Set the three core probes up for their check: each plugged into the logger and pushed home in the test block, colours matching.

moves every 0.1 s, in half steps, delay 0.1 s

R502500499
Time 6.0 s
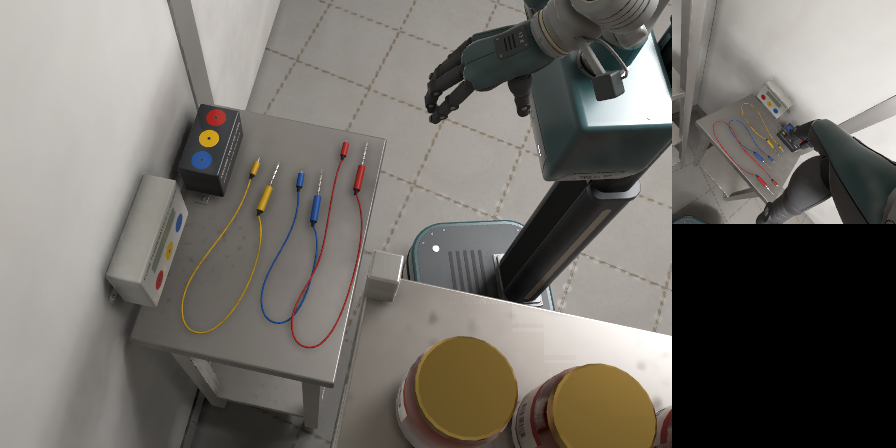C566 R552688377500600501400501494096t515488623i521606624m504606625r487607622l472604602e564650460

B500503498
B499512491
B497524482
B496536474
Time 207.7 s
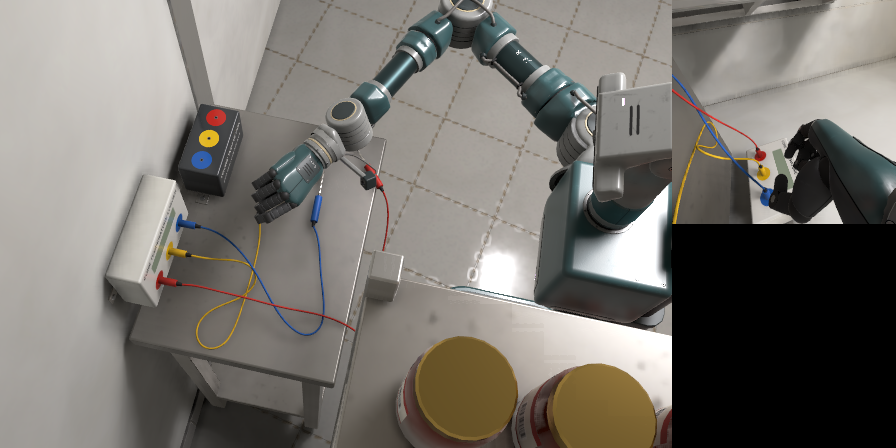C566 R474768376422556473487442419012t517528606i517566608m506543574r490540566l478539559e567749471

Rt501493509i499509511m499501511
Rt501479517i501524517m498514534
Rt500469516i503533514m499537547
Rt498469507i506527505m501557537
Ri506513499m502549516
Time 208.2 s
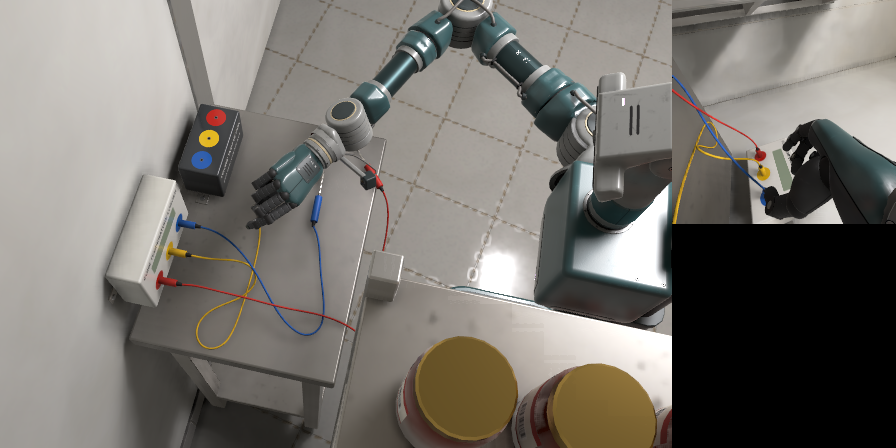C566 R474768376422556473487442419051t518508623i518592626m505556609r490540566l478539559e567749471

Rt498490498i504505499m501529502
Rt499496499
hold
hold
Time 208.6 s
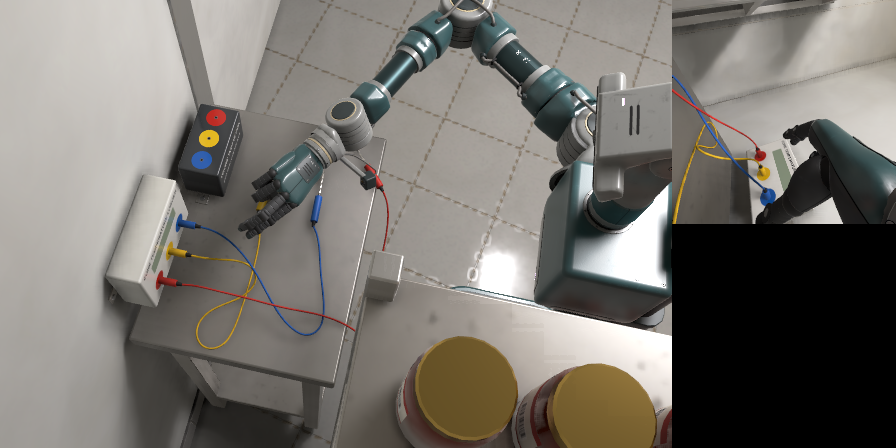C566 R474768376422556473487442419096t515488623i524605625m506606625r490540566l478539559e567749471

R502502500499504496500t500510502i500494501m500494500
R501504504498510492500t500512502i500489501m500488500
R502504510496516489500t500512501i500490500m500488500e505510503
R501508516494524483500t500511500m500488500e505516503
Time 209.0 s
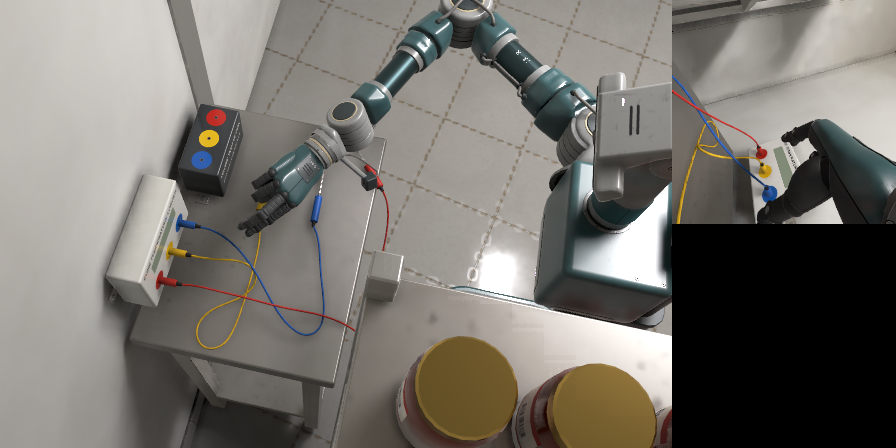C566 R473768377422558475482442420088t515496625i524597627m506600625r490540566l478539559e567749471

R500514520491532475500t500509500i500494499m500488500
R501516524490538469500t500510500i500490500m500488500
R499518527487540466500t500511500i500489500m500488500
R498516529487542466500t500509500i500489500m500488500
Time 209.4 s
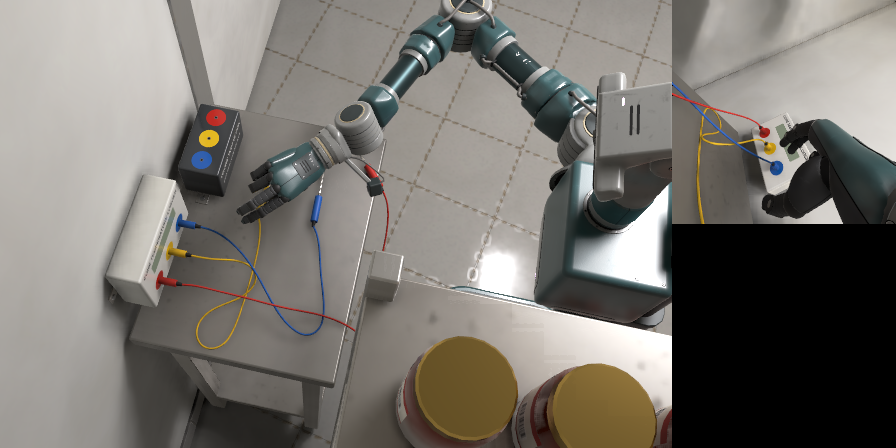C566 R474772382430570488455443431063t515508625i524587626m506585625r490540566l478539559e567752471

R498518531489544466500t500509500i500489500m500488500
R498518531489544466500t500509500i500489500m500495500
R498518531489544466500t500508500i500494500m500496500
R499518533489544466500t500504500i500496500
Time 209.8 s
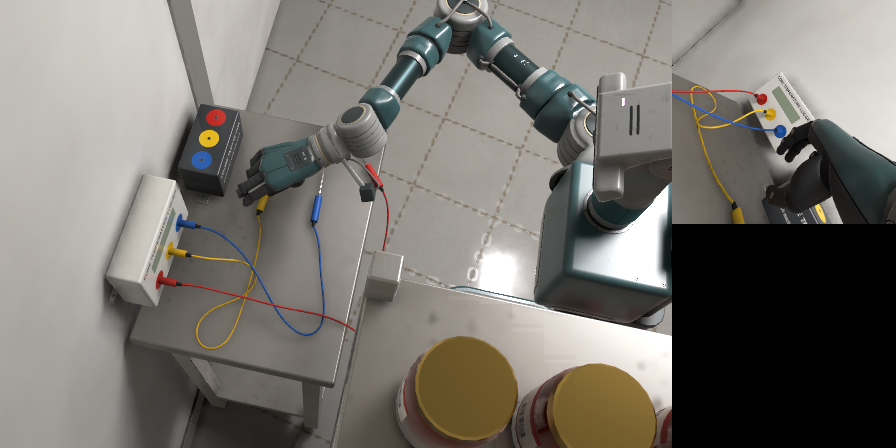C566 R474776389449586500423454456038t515519625i524573626m506571625r490540566l478539559e564750469

R499518533489544466500t500504499i500496499m500496499
R497520533487544466500t500501500i500499500m500499500
R496518531487542466500
R496518531489540467500i500501500
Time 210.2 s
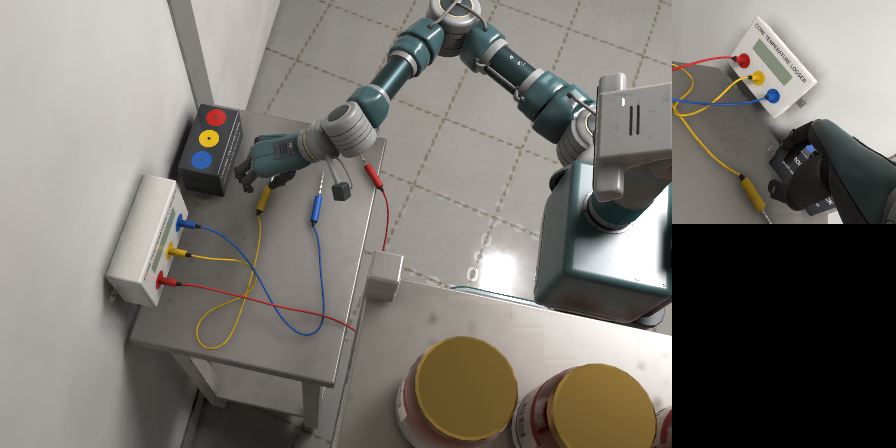C566 R474781397474596504404474488028t515525624i524568625m506568625r490540566l478539559e560748465

R497516527492534473500
R500512520493528477500
R500508512495518485500
R500504508498512490500
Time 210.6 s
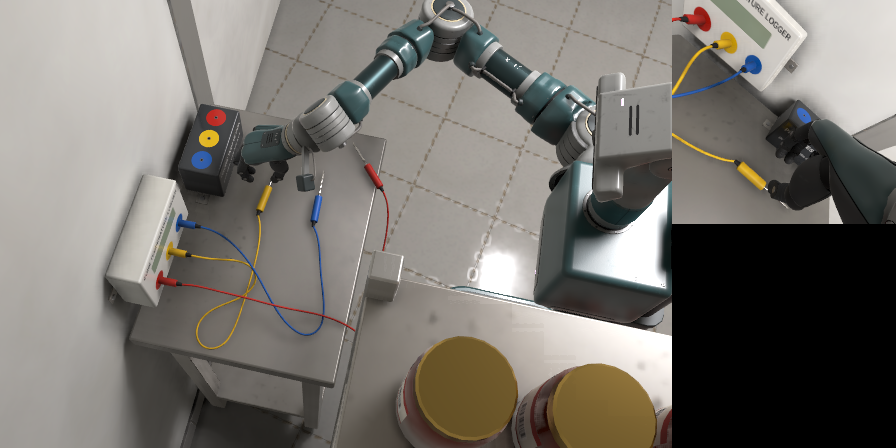C566 R474785404496600501401496515030t515524625i524569625m506569625r490540566l478539559e556747462

R501502504
hold
hold
R500506492
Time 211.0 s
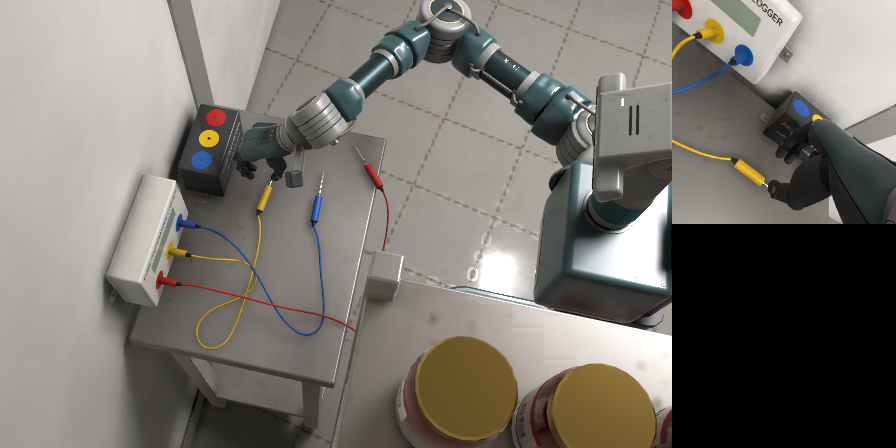C566 R474786405500600500402500521030t515524625i524569625m506569625r490540566l478539559e555746461

R501516484
R501530473500498500500
R500540467
R498542468500498502500
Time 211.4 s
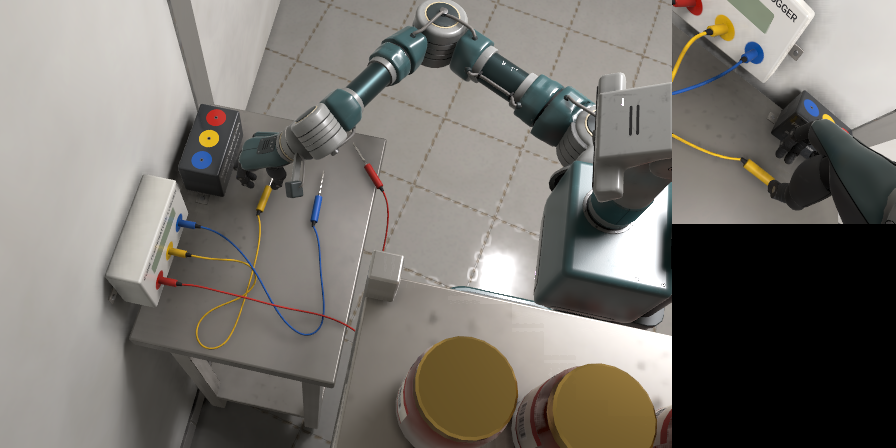C566 R474791401500600500402500520030t515524625i524569625m506569625r490540566l478539559e554748459

R499536474
R500530482498498500500
R499522486
R500514490500500500500
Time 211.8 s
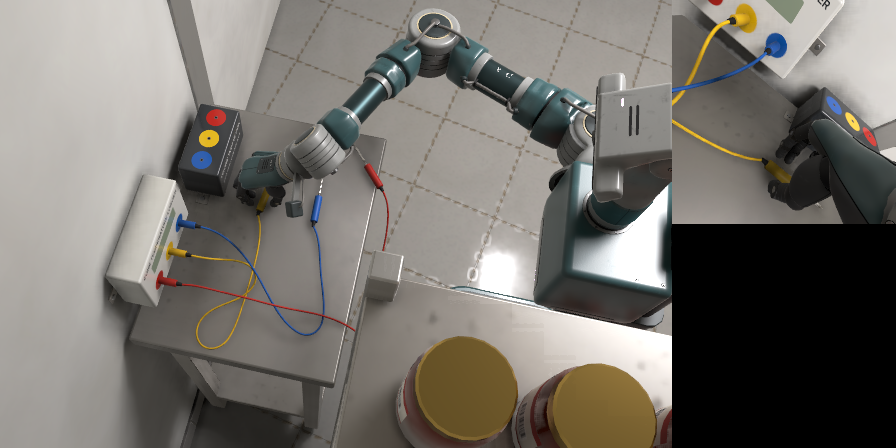C566 R473798397500600499402500519030t515524625i524569625m506569625r490540566l478539559e552752457

R500508492
R501504496
Rt500501499
hold
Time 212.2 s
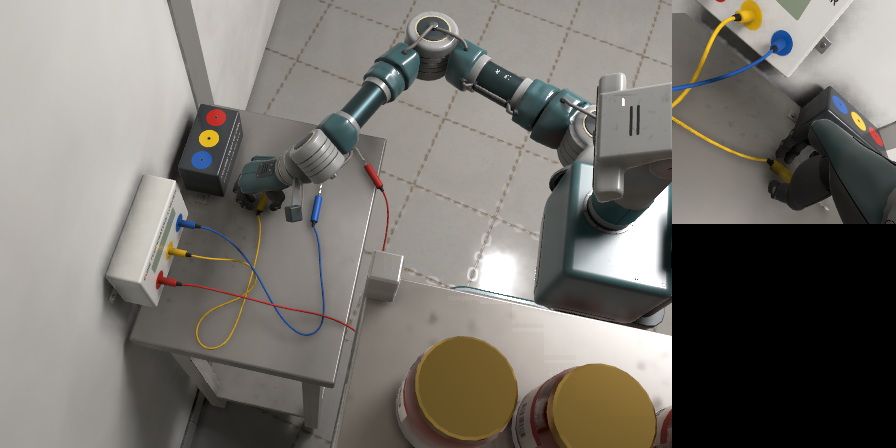C566 R473800396500600500402500519030t515524624i524569625m506569625r490540566l478539559e551753456

hold
R502500500t500503500i500498500m500497500
R502498500t500504500i500496500m500495500
Rt500504500i500496500
Rt500504500i500496500m500495500
Rt500504500i500495500m501495500
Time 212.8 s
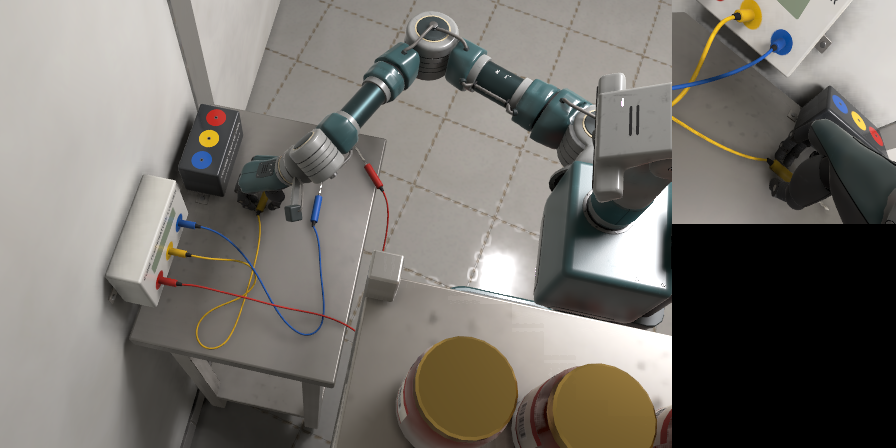C566 R473800396500600500402500519022t515528624i524565625m506564625r490540566l478539559e551753456

Rt500504500m501495500
Rt500504500i500495500m500495500
Rt500504500i500495500m500495500
Rt500499500i500497500m500494500
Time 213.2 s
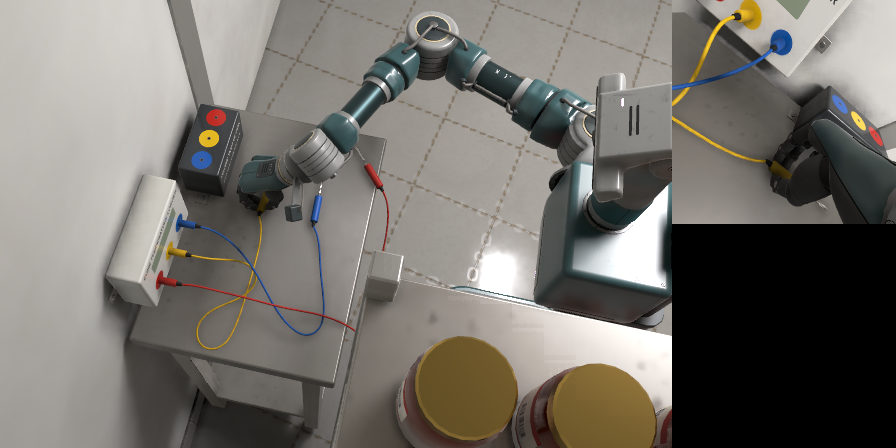C566 R473800396500600500402500519013t515531624i524560626m506558626r490540566l478539559e551753456

Rt501507498i499497499m500497498
Rt502517494i499494497m499494496r500500497l501500498
Rt502524491i498492496m499492495
Rt502522492r500500497l501501497
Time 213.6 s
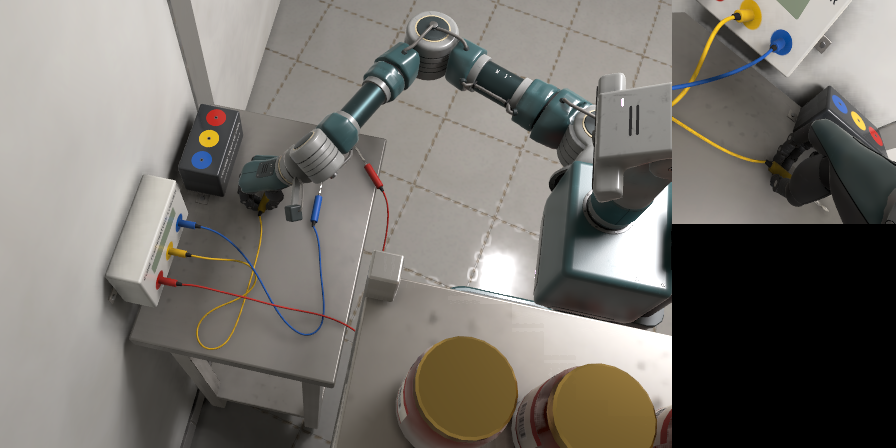C566 R473800396500600500402500519010t515532624i524558625m506557625r490540564l479539558e551753456

R502496498i498490497m499490496r500500497l501500497
R502490498m499490495r500500497
R500482498498502502500r500500497l500500498
R500476500497504507500
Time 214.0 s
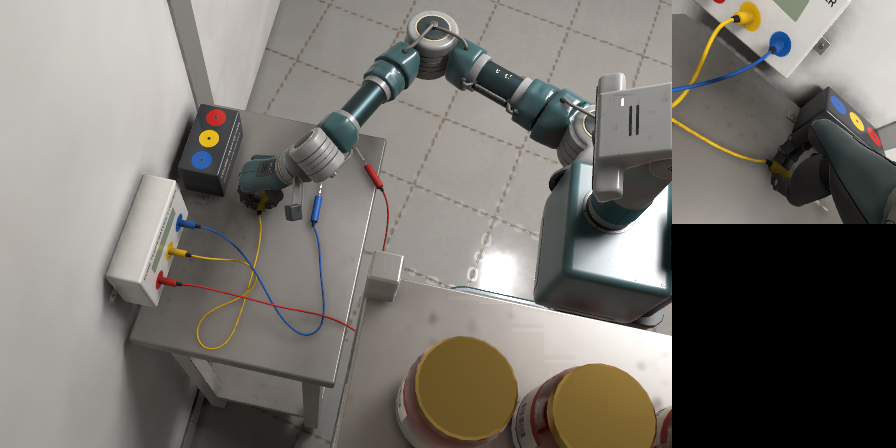C566 R473798396500600499402500519010t515533624i523559625m506557625r490540561l479539555e551753456

R501468506494508511500r500501497l500500498
R500460510489514518500
R498454513485520526500t501520493l500501498
R497454517482526532500r499501498
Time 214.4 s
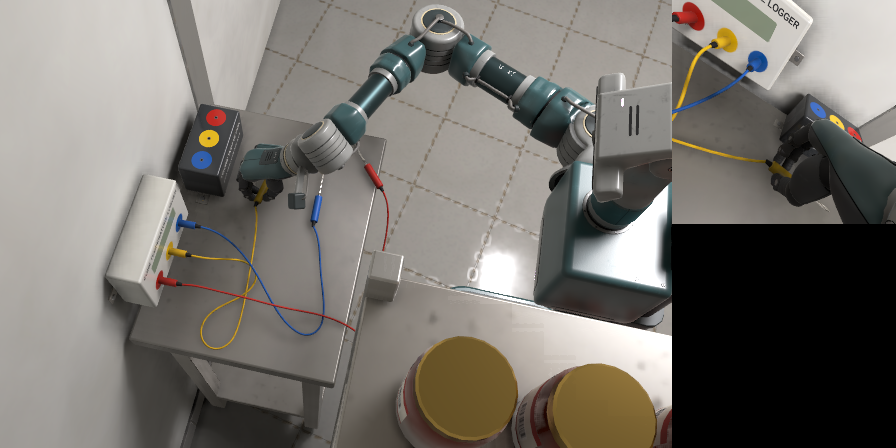C566 R472791397489599494404491527010t515533624i523558625m506557625r491541558l479539553e553751459

R496454519479530537500
R496456519477530539500
R496454521477530539500r500502499l500501499
R496456519477532539500
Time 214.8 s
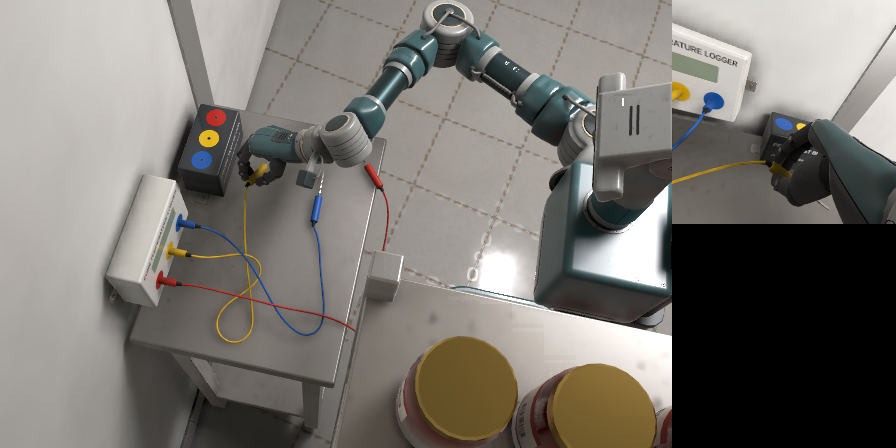C566 R469781402460590484418472550010t515533624i523558625m506557625r490541556l478541552e559754464

R495456517476532542500
R495458517478532541500e502504502
R495460513479530537500e494442499
R494462511480526535500e491384494
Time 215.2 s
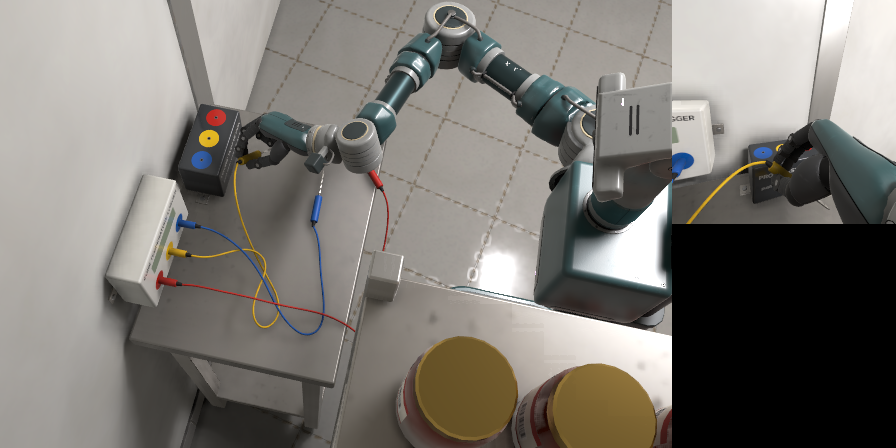C566 R467771406431571483443462573010t515533624i523558625m506557625r490543556l478541551e561757465

R495460513480526535500e488368480
R495458515477530537500e483386465
R493458518475532540500e479416457
R491458518475532540500e474448452
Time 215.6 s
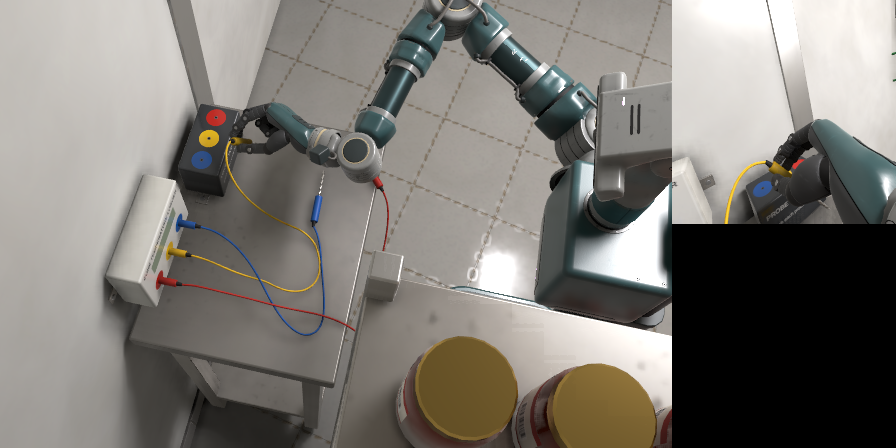C566 R465761410412546490470463588010t515533624i523558625m506557625r490543556l478541551e558732461

R491458516475532540500e473474458
R491458514475532540500e470482453
R488464513477530537500e471478449
R486470511480526533500e473476446
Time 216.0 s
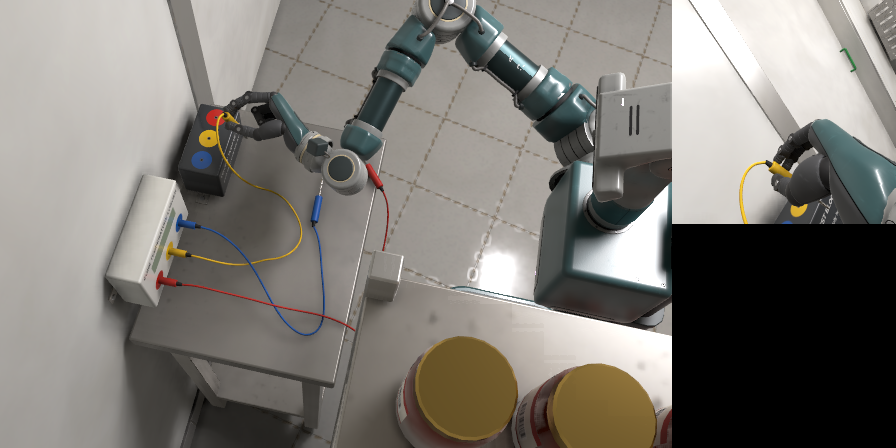C566 R462751415402518506502476597010t514533624i523558625m506557625r490543556l478541551e552724451

R482480510485522527500e476482450
R478490511488518521500e477492456
R475504507492510512500e481500465
R476510505495504507500e487502474
